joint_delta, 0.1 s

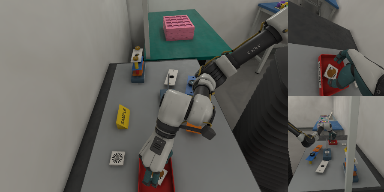R joints 22 42 96 35 -73 12, 536 -468 49, 0 0 -100, 99 -15 0, 60, tips 15 8 124, 24 83 125, 6 84 125, -10 41 60, -22 40 55. Torso joints 254. Base. Camera 712 -394 538, -64 -37 -67, -45 89 -7

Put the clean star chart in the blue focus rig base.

R521496470447488572500t500501500m500500500r500500504l501500504 B500500500
